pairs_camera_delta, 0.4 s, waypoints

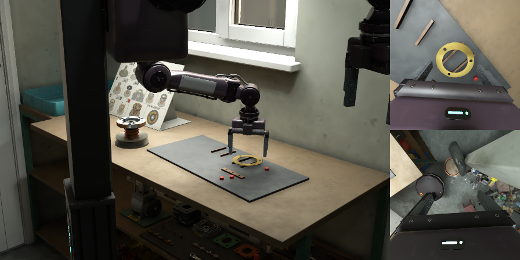R 315 -39 888, -1 95 31, 33 30 -90, 110. L 186 77 1741, 0 95 31, 98 7 -20, 110. Base. Camera 1466, 0 -95 -31

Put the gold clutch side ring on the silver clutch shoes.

R: position x=+0 y=+0 z=+0 rotation rx=+0.0 ry=+0.0 rz=-0.1 | L: position x=+1 y=+21 z=+7 | base forward=+0 left=+0 turn_left=+0.0
